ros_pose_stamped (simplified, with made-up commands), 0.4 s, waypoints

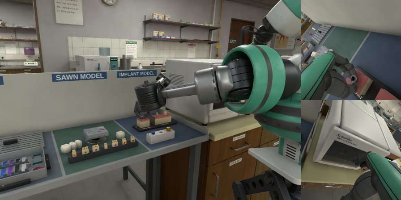R 392 -31 333, 0 0 -100, 100 0 0, 96, tips 15 -12 123, 21 106 124, 4 106 125, -13 107 122, -28 104 102. L 526 443 73, 1 -2 -100, -6 -100 2, 19, tips 15 -29 124, 24 -63 126, 6 -63 126, -10 -40 66, -22 -39 60. Base. Camera -468 551 411, 96 -14 -24, -14 -99 2
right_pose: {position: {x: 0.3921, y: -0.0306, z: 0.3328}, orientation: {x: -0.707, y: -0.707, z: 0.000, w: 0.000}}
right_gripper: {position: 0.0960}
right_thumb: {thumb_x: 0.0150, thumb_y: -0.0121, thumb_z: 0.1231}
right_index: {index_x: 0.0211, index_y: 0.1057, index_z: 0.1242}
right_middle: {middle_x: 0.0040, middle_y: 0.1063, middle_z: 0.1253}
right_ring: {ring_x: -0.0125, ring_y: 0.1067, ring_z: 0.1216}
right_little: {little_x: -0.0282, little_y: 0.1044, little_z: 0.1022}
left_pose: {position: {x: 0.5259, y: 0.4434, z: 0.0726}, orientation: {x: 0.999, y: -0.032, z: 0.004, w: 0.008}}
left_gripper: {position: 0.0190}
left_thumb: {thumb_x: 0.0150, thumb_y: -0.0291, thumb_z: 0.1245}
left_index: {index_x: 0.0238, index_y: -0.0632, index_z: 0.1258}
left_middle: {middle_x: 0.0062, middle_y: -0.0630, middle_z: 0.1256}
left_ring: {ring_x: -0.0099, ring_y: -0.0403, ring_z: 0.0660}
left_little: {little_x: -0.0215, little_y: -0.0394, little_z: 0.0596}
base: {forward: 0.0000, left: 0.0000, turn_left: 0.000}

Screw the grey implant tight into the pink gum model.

right_pose: {position: {x: 0.3916, y: -0.0303, z: 0.3328}, orientation: {x: -0.707, y: -0.707, z: 0.000, w: 0.000}}
left_pose: {position: {x: 0.5255, y: 0.4429, z: 0.0720}, orientation: {x: 1.000, y: 0.004, z: 0.001, w: 0.010}}
left_gripper: {position: 0.0006}
left_thumb: {thumb_x: 0.0162, thumb_y: -0.0417, thumb_z: 0.1214}
left_index: {index_x: 0.0226, index_y: -0.0546, index_z: 0.1237}
left_middle: {middle_x: 0.0062, middle_y: -0.0557, middle_z: 0.1232}
left_ring: {ring_x: -0.0099, ring_y: -0.0403, ring_z: 0.0640}
left_little: {little_x: -0.0215, little_y: -0.0394, little_z: 0.0576}
base: {forward: -0.0001, left: 0.0001, turn_left: 0.000}
